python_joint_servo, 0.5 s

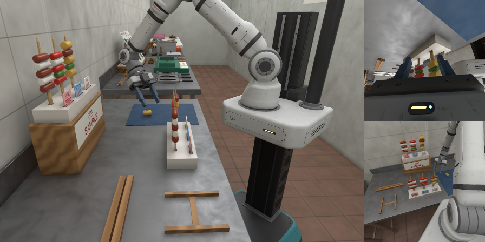R joints 59 44 98 19 76 18, 346 -340 124, -2 65 -76, -100 -4 -1, 61. Torso joints 532. Base. Camera 908 454 451, -63 -67 -39, -73 68 1
arm.servo_j([1.031, 0.765, 1.704, 0.330, 1.322, 0.309])
arm.gripper.move(0.061)
torso.move(0.532)
base.move(0.000, 0.000, 0.000)

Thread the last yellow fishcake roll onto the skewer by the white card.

arm.servo_j([1.263, 0.914, 1.523, 0.410, 1.313, 0.406])
arm.gripper.move(0.055)
